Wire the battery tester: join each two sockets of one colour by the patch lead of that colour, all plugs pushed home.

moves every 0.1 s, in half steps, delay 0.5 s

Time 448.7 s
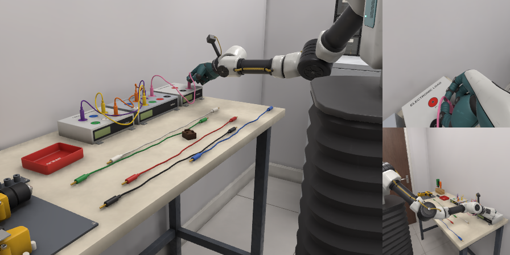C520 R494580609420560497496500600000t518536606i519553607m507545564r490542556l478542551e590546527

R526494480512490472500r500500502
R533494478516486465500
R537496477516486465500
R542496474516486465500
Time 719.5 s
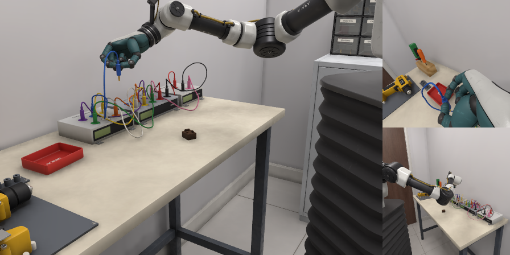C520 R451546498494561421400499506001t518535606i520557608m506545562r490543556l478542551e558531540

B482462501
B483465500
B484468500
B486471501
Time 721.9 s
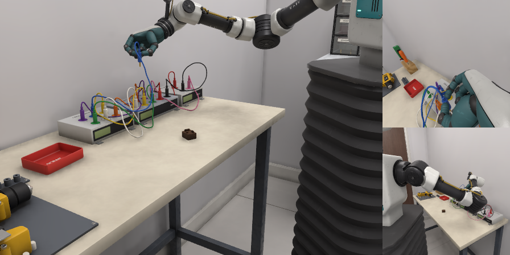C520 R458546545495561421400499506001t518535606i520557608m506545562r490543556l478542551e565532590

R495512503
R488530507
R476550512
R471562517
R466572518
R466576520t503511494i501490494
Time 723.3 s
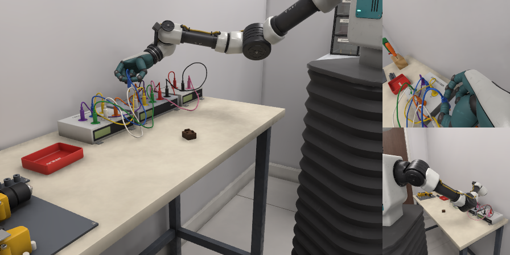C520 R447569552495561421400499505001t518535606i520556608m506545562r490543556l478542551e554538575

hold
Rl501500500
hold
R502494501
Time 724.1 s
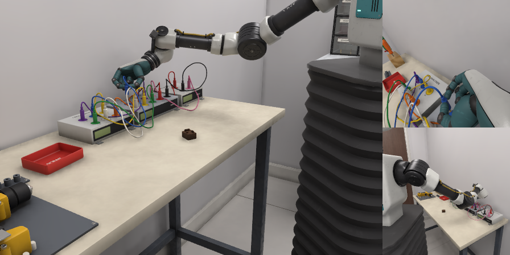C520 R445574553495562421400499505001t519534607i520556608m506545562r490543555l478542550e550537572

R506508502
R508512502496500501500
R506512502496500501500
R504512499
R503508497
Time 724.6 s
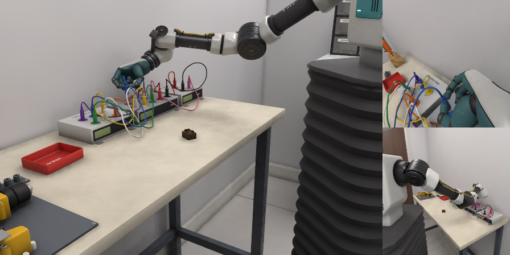C520 R445574553495562421400499505001t519534607i520556608m506545562r490543555l478542550e550537572

R501506496
R501504498
R504504499
R506504502
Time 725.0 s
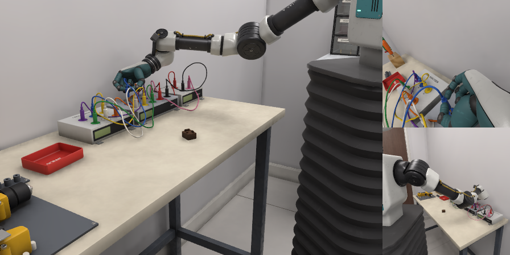C520 R445577554495560420400498505001t519534607i520556608m506545562r490543555l478542550e550537571

R506502502
hold
R504498499t500511494i501490494r500500501
Rt500513493i501489493
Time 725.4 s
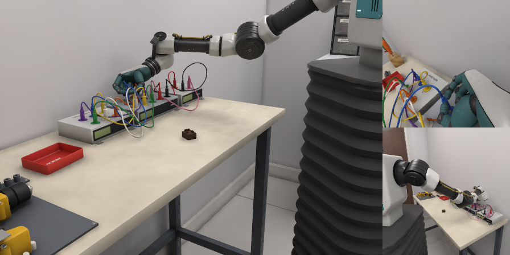C520 R445579554495559419400498505001t519534607i520556608m506545562r490543555l478542550e548537570

Rt500515491i501487491
Rt501517490i501485490
Rt502524483i503479483m500500501l500499501
Rt503527480i504476480
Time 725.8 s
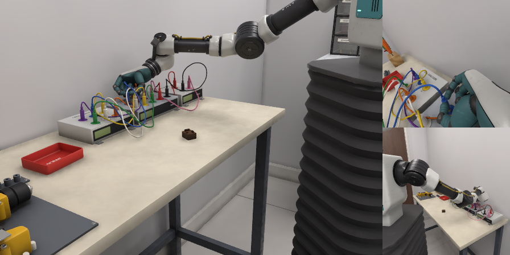C520 R445580554495559420400498505001t520534607i520556608m506545562r490543555l478542550e548536570

R504500499t503528480i505475480
R504502499t504528479
R505504497
R505504497
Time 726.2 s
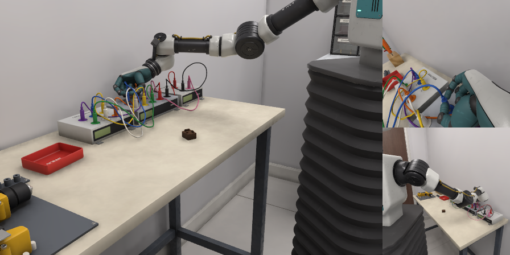C520 R445580554495559420400498505001t519535607i520556608m506545562r490543556l478542550e548536570

R505506497501500498500
R507508498
hold
hold
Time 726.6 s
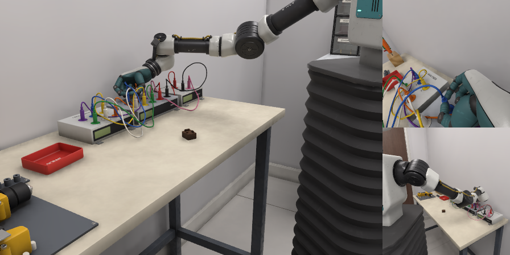C520 R445580554495559420400498505001t519535607i519557608m506545563r490543556l478541551e548536570

Rt501529478i506474479
hold
hold
hold
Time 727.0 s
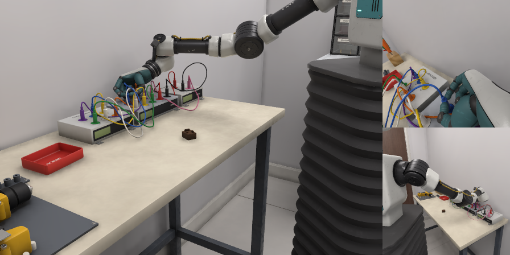C520 R445581554495559420400499505001t519535607i519557608m506545563r490543556l478541551e547536569

hold
R503500497
R503498497t501523484i505479485m500499502r500499501l501500501
R503496497t498509494i501493495m500500506r500499504l501498503
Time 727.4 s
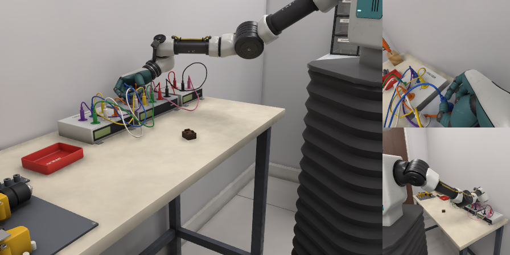C520 R446582554495559420400499505000t521536608i519557608m506545563r490543556l478541551e547536569

Rt497499499i500503499m500498508r500498505l501498507
R503490495499500502500t497497499i500505499m500499504l500498507
R503484495i499505500m500500502r500498504l500500505
R502480492t499497499m500500502r500498503l500500503
R502478492t500499499i500500501m500499503r500499503
R502478492i500499500m500500502
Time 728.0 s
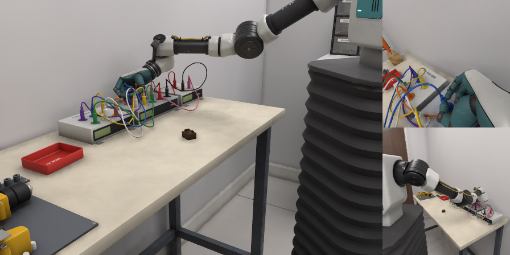C520 R445582554495559420400499505000t520535608i518557608m506544566r490542558l478541552e547536569

R503482495t500501501m500500502l501500500
R503486497m500501502r500501501
hold
hold
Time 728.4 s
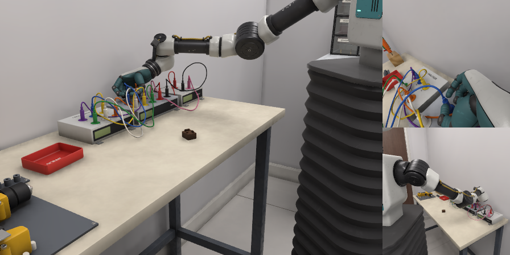C520 R445580554495559420400498505005t517532606i518562608m506544571r490540564l478539560e548537570

hold
hold
hold
R505496497
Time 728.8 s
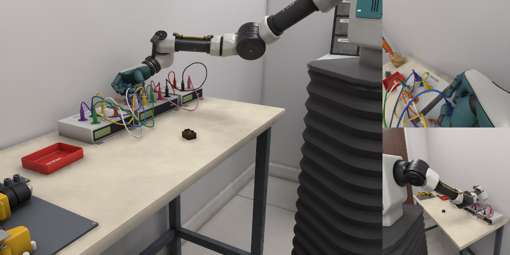C520 R445578553495559420400498505005t517533607i518561608m507543574r490540565l479539560e549537570

hold
hold
R503494497
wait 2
R504496499t500504500i501495500
R504496501
Ri500495500
Rt500497499i500495500
R504498499i500495500
R504500499t500499499i500499499
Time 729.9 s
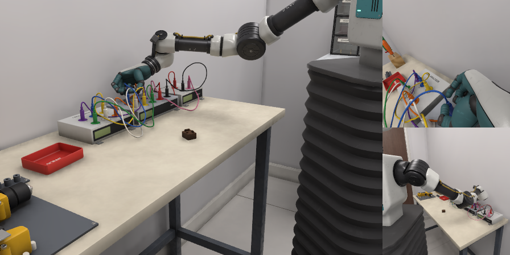C520 R445577553495559420400498505004t517533607i518561608m507544574r490540566l479539560e549537570

R504506499t500503499i500499498m500500499r500500499l500500498
R507510498t501506498i501497497m500500497r500500497l500500497
R507512498i501496497l501500497
R507516498501500498500t500506498i501495498m500500497r500500497l501500497
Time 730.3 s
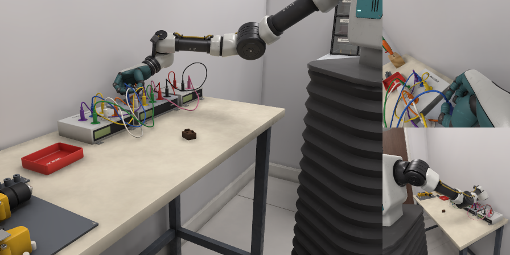C520 R445577553495559420400498505000t517534607i519555608m507544574r490540566l479539560e549537570

R507520498m500500497r500500497
R509524498m500500497r500500497l500500498
R509522498501500498500m500500497r500500497l500500498
R509528498501500496500
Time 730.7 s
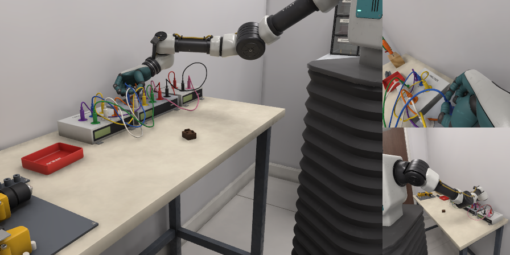C520 R445579553494559419400498505000t519536605i519553607m507544573r490540564l479539558e549537570

Rm500500497r500501497l500501498
R509526498
R506514500501500498500m500500497l500501498
R504502501
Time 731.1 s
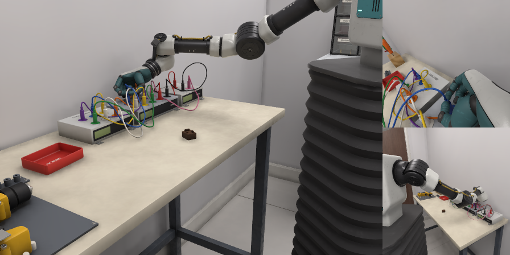C520 R445580553494559419400498505000t519537605i519553606m507544569r490540560l479539555e548537569

R504500501m500501498r499501499l500501499
hold
R504502499500500500500
Ri501495498m500500499r500502499l500501499
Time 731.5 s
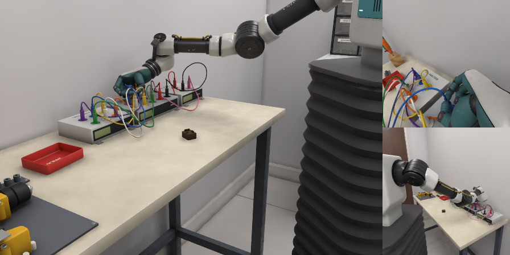C520 R445580553494559419400498505000t520537604i520553606m507544566r490541557l479540553e547536569

hold
hold
R504500499t499503499i500497498m500500501r500500501l500500501
R504498499t498496501i498507500m500499505l501498504
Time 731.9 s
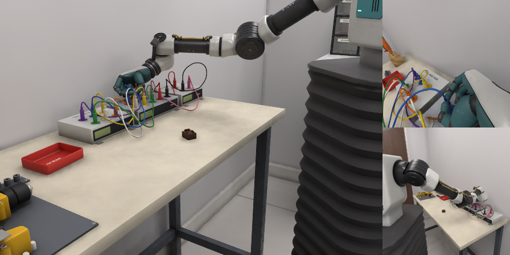C520 R445580553495559419400499505000t519536605i519553607m507545563r490542556l478541551e548537569

Rt497487502i497517501m500498508r500498505l501498506
R504494499t497484501i497520501m500500506r500497508l501498506
R505480503t498487501i498514500m499500506r500498507
R510462511t499494500m499500505r500499505l501499503
R517446513t500498500m500500503l500500502
R527430507
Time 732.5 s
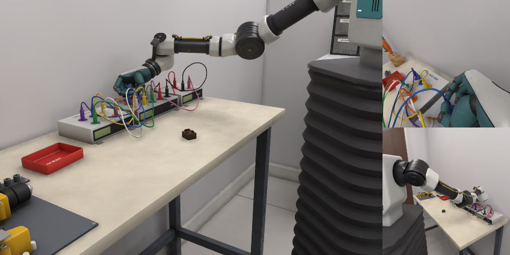C520 R445580553495559419400498505000t519536605i519555607m507544564r490543557l478541552e548537569

R538416496
R548410482
R555412471
R557422463
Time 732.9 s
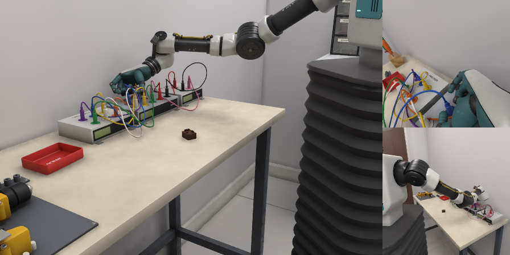C520 R446577554495559419400499505024t516519607i516574607m506543573r490540565l479539558e550537571

R554440461
R548458461
R535486470
R522504481
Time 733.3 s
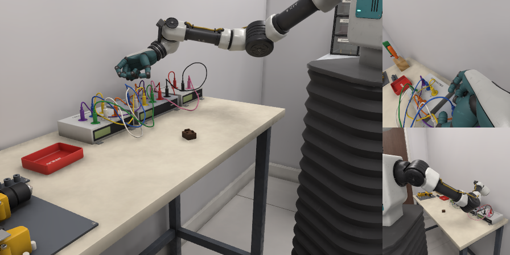C520 R452563554495559420400498506025t516519607i516575607m506544574r490540566l478539560e560536583

R511510490
hold
hold
hold
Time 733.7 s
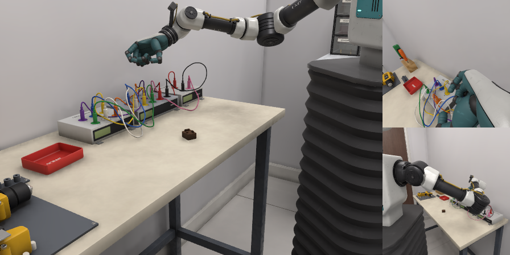C520 R462551547495559420400498506025t516519607i516575607m506544574r490540566l478539560e570529595

hold
hold
R501498498
R499500498
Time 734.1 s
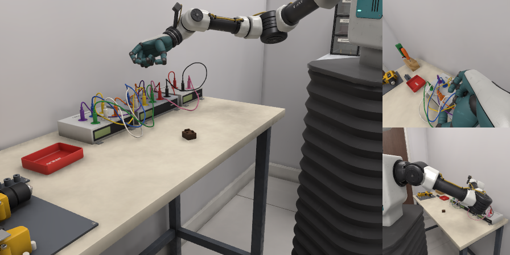C520 R465552545495559419400498505025t516519607i516575607m506544574r490540566l478539560e572528597

hold
hold
hold
hold
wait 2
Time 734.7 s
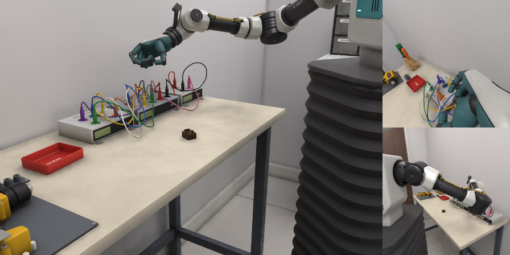C520 R464553545495559419400498505025t516519607i516575607m506544574r490540566l478539560e572529596

hold
hold
hold
hold
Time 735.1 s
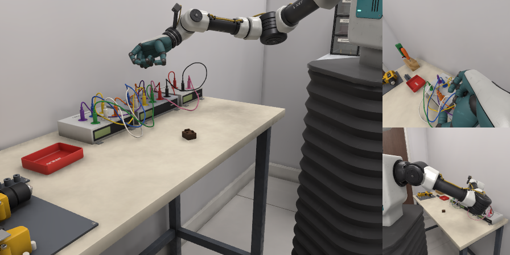C520 R464553545495559419400498505025t516519607i516575607m506544574r490540566l478539560e572529596

hold
hold
hold
hold
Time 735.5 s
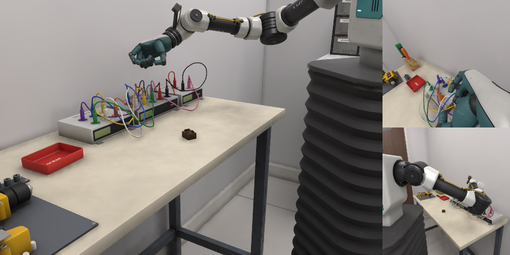C520 R464553545495559419400498505025t516519607i516575607m506544574r490540566l478539560e572529596

done
